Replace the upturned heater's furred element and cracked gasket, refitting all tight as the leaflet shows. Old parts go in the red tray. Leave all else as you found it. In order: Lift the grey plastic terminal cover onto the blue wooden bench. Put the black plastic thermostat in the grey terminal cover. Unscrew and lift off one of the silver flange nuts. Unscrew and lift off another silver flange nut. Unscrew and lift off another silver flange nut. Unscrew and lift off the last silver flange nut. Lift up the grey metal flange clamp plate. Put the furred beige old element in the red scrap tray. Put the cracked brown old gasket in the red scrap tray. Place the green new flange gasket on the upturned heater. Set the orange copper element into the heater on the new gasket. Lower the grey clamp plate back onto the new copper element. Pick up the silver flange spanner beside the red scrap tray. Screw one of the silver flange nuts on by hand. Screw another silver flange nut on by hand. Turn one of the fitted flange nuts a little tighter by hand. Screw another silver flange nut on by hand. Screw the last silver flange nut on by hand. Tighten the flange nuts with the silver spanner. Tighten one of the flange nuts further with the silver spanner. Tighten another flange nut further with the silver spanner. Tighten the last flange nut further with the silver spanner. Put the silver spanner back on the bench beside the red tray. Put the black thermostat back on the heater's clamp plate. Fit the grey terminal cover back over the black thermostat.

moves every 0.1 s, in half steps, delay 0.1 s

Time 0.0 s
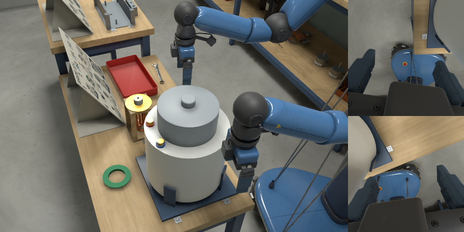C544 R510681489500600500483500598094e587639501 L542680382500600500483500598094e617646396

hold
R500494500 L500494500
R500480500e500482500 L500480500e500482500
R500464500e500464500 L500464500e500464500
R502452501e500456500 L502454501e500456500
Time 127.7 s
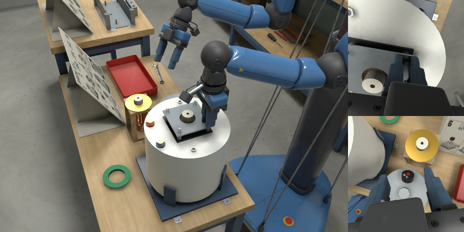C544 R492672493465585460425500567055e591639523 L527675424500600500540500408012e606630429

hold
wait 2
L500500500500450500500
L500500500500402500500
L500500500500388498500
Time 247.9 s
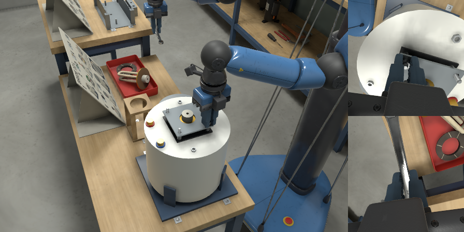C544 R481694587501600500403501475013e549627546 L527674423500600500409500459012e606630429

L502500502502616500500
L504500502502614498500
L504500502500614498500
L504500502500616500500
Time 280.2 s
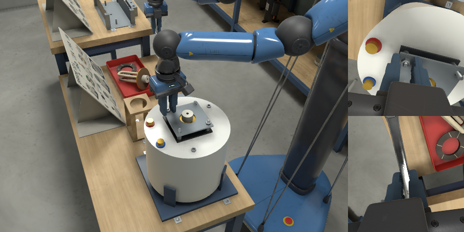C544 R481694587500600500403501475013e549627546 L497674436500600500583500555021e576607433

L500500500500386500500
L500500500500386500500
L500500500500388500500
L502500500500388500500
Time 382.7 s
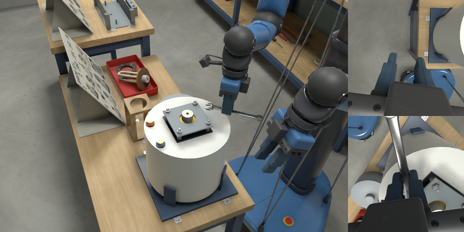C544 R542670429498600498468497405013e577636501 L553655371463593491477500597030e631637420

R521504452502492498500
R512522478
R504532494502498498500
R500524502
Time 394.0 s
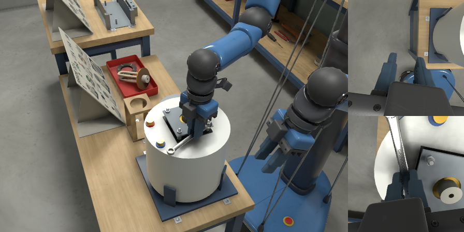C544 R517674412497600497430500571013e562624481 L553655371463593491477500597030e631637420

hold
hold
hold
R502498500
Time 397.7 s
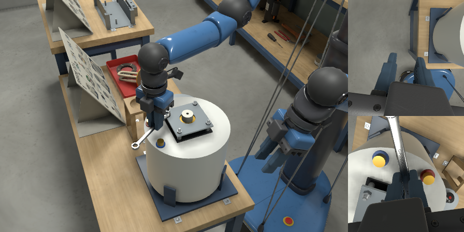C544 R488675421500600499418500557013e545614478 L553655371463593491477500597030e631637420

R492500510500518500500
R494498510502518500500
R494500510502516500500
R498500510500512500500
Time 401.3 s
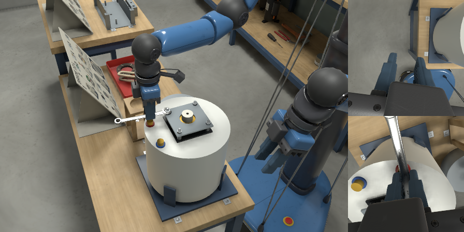C544 R483675432500600500476500597013e544618485 L553655370463593491477500597030e631637420

R500500518502528498500
R502500518502528498500
R502500518502526500500
R502500516502522500500
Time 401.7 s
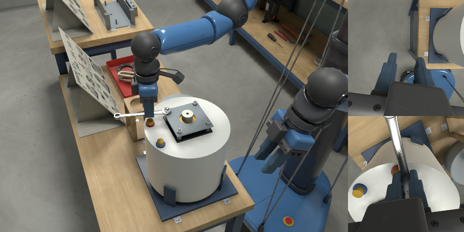C544 R483675434500600499491501600013e544619486 L553655370463593491477500597030e631637420

R504500514502518500500
R504500512502516500500
R504500512502516500500
R504500514502516498500
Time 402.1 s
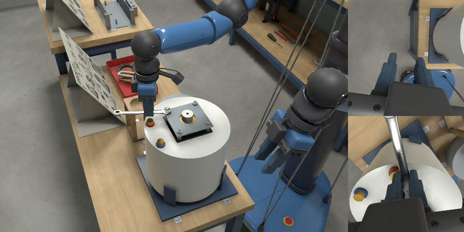C544 R483675435500600499499501600013e545619487 L553655370463593491477500597030e631637420

R504500514502516498500
R504500512502516500500
R504500512502516500500
R504500514502516500500
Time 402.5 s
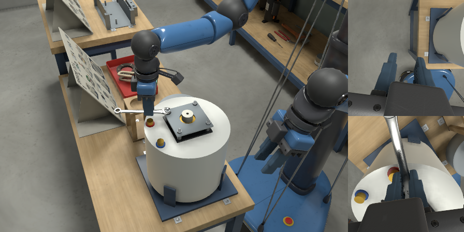C544 R483675436500600499504501600013e545620487 L553655370463593492477500597030e631637420

R504500514502516500500
R504500514502516500500
R506500514502518500500
R506500518502524500500
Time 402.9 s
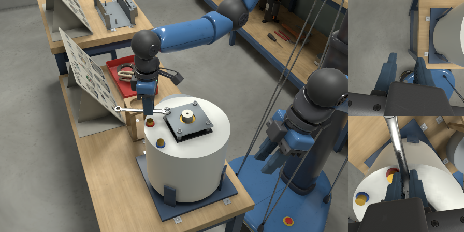C544 R483675436500600499509501600013e545620488 L553655370463593492477500597030e631637420

R506500520502528498500
R508500520502530498500
R508500520502530498500
R510500520502530498500
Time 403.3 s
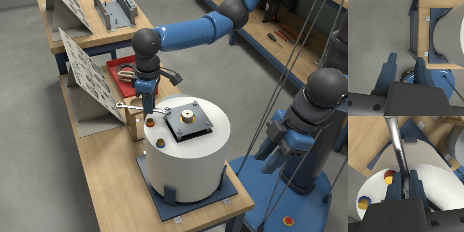C544 R483675438500600499523501597013e546621489 L553655370463593492477500597030e631637420

R510500520502528498500
R510500518502524498500
R510500516502520498500
R510500514502518498500
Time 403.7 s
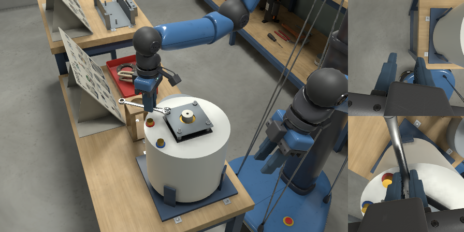C544 R483675440500600499535501594013e547622490 L553655370463593492477500597030e631637420

R510500514502518498500
R510500514502518498500
R510500514502518498500
R510500514504518498500
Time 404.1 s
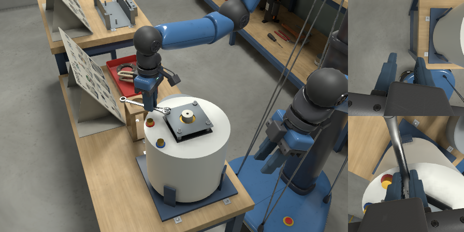C544 R484675441500600499540501592013e547623491 L553655370463593491477500597030e631637420

R510500514504518498500
R510500514502518498500
R510500514502518498500
R512500514502518498500
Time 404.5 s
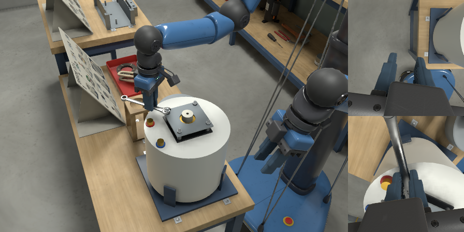C544 R484675441499600499545501589013e548623491 L553655370463593492477500597030e631637420

R512500514504518498500
R512500514504518498500
R512500514502518498500
R512500514502518498500
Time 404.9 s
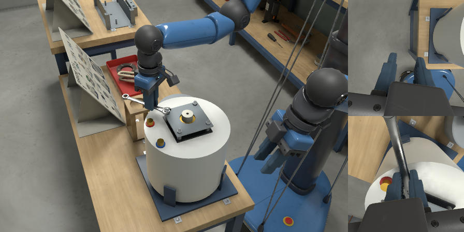C544 R484675442499600499549501587013e548624492 L553655370463593492477500597030e631637420

R512500514504518498500
R512500514504518498500
R514500514502520498500
R516500516502526498500
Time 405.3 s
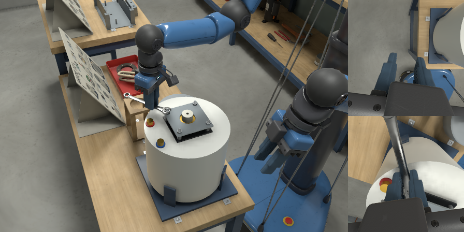C544 R484675443499600499554501584013e549624492 L553655370463593492477500597030e631637420

R518500518504532498500
R518500518504534498500
R520500518504532498500
R504496502500500500500
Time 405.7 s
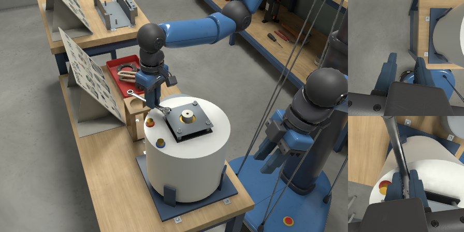C544 R485675444499600498564502577014e550625493 L553655370463593491477500597030e631637420

hold
R504496502500504500500
R506496504
hold
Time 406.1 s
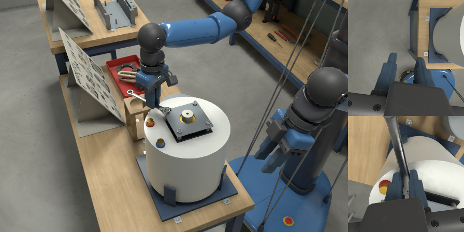C544 R485675444498600498562503579013e550625493 L553655371463593491477500597030e631637420

hold
R504496500502500498500
R504498496504490496500
R502498496504488498500
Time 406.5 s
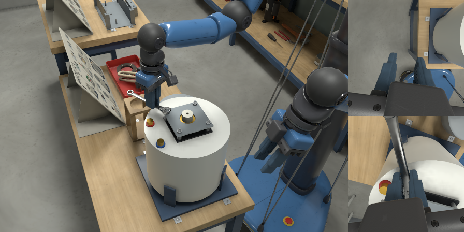C544 R485675444499600498561502579013e550625493 L553655371463593491477500597030e631637420

R500500498502492498500
R498500500
R494498502
R494496504
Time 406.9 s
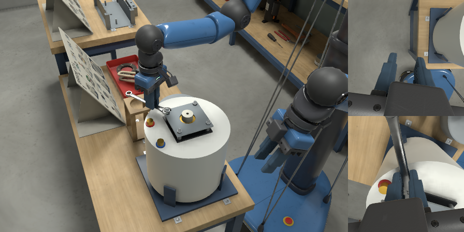C544 R485675443500600500557500582013e548623492 L553655371463593491477500597030e631637420

hold
hold
R492498502
R486496504
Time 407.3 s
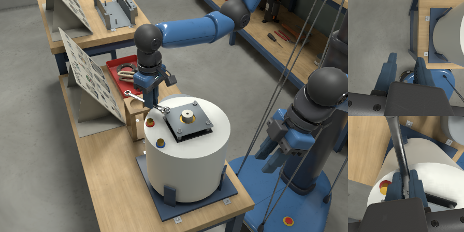C544 R484675444500600500557500582013e548623492 L553655371463593491477500597030e631637420

R488488504
R496478502
R504472498
R510470492500494500500
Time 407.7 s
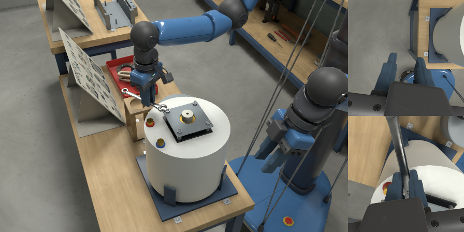C544 R482673445500600500556500583013e546622491 L553655371463593491477500597030e631637420

R520478482500466500500
R529490473500434500500
R537496469500412498500
R541496465500400498500
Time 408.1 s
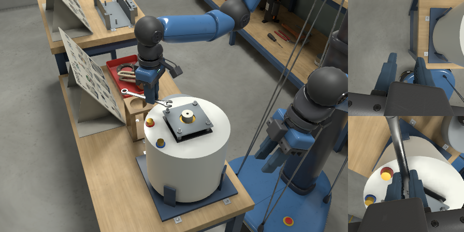C544 R486668441500600500533500595013e548623490 L553655371463593491477500597030e631637420

R543498461498396500500
R545500459498396500500
R547500459498394498500
R547498459500394498500
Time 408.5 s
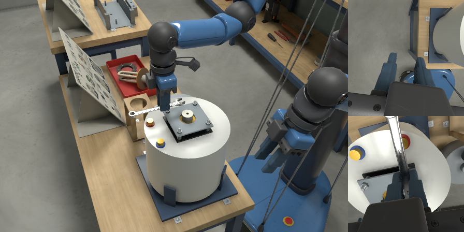C544 R495668432500600499456501590013e552623487 L553655371463593491477500597030e631637420

R547498459498396500500
R547498459498396500500
R547500461498396500500
R545500459498396500500
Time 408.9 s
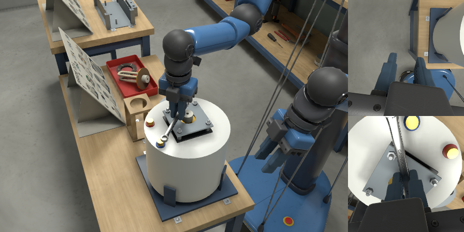C544 R506668423502600499404502529013e556623484 L553655371463593491477500597030e631637420

R547498459496394500500
R545498461496394500500
R539500465496396500500
R535502469496402500500
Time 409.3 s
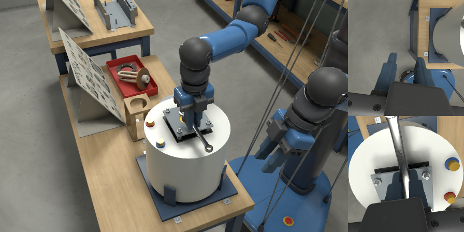C544 R516668414502600499413501450013e559623480 L553655371463593491477500597030e631637420

R529504473498430500500
R526510477498462500500
R514524488498484500500
R504534498
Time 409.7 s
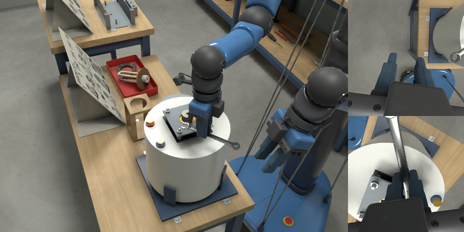C544 R523669408503600499452500412013e561622477 L553655371463593491477500597030e631637420

R500522502
hold
hold
hold
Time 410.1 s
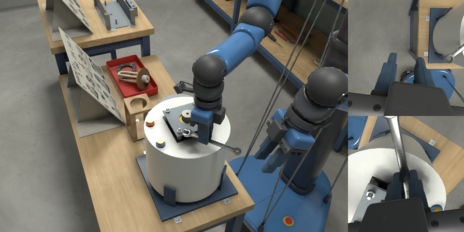C544 R523674407503600498454500411013e562622477 L553655371463593491477500597030e631637420

R500500500
R498502502
R496502504
R494502504
